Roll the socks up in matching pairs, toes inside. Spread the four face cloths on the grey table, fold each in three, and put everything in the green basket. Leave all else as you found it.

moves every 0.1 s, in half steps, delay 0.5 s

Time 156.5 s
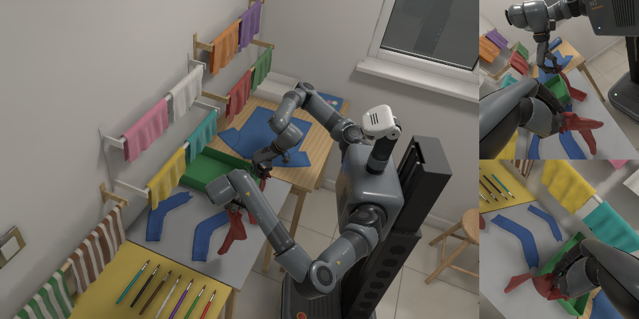C544 R538779520512599496405513528000t516544621i524556625m506556624r487551621e582739601 L509762456500600500468500405000t519453620i525439626m506445624r487449621e563747386

R511452547500530496500e537464508
R508464537500524496500e526476506
R503484517
hold
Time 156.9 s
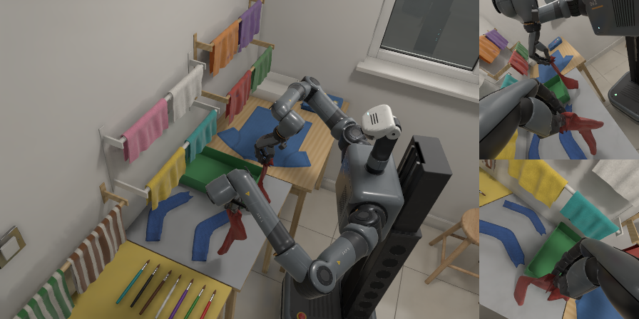C544 R541768529513599492414515549000t516544621i524556625m506556624r487551621e588732603 L509762456500600500468500405000t519453620i525439626m506445624r487449621e563746385

hold
hold
hold
hold
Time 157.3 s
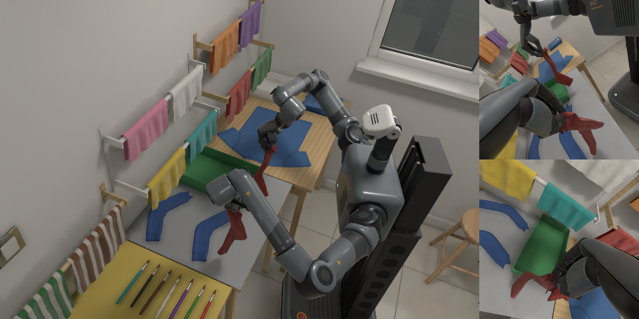C544 R542761536514598489424518562000t516544621i524556625m506556624r487551621e594727604 L509761456500600500468500405000t519453620i525439626m506445624r487449621e563746385

hold
hold
hold
hold
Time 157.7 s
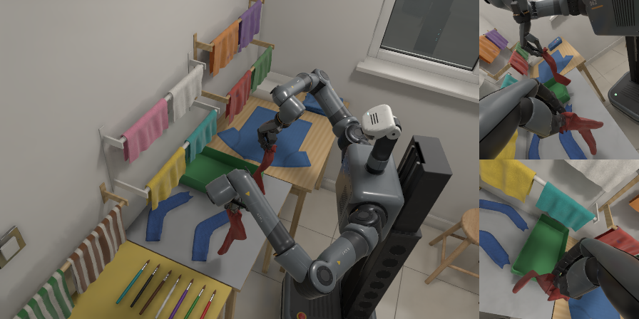C544 R542761536514598489424518562000t516544621i524556625m506556624r487551621e594727604 L509762456500600500468500405000t519453620i525439626m506445624r487449621e563746385

hold
hold
hold
hold
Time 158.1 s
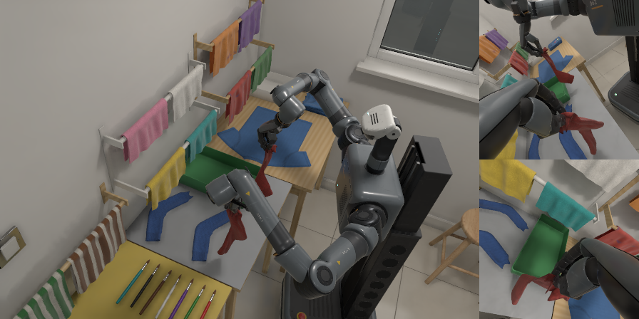C544 R542761536514598489424518562000t516544621i524556625m506556624r487551621e594727604 L509762456500600500468500405000t519453620i525439626m506445624r487449621e563746385

hold
hold
hold
hold
